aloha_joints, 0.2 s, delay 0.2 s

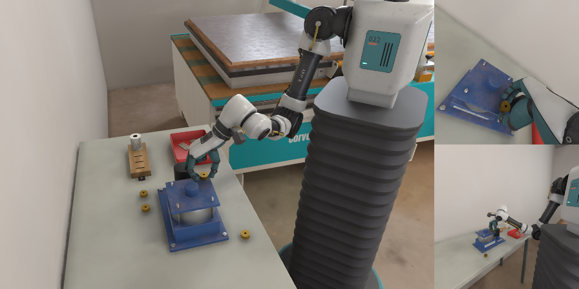R joints 10 10 108 -19 -95 45, 444 -353 143, -1 0 -100, 63 -77 -1, 29, tips 14 25 124, 24 69 125, 7 68 125, -10 42 57, -22 41 52. Torso joints 457. Base. Camera 1114 103 754, -72 -44 -53, -52 86 -1
[0.183, 0.167, 1.892, -0.323, -1.650, 0.790, 0.30, 0.014, 0.025, 0.124, 0.024, 0.069, 0.125, 0.007, 0.068, 0.125, -0.010, 0.042, 0.057, -0.022, 0.041, 0.052, 0.457, 0.000, 0.000, 0.000]

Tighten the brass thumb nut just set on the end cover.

[0.014, 0.580, 2.039, 0.451, -1.350, 0.289, 0.30, 0.015, 0.025, 0.124, 0.024, 0.068, 0.126, 0.007, 0.069, 0.125, -0.010, 0.039, 0.064, -0.022, 0.040, 0.058, 0.457, 0.000, 0.000, -0.001]
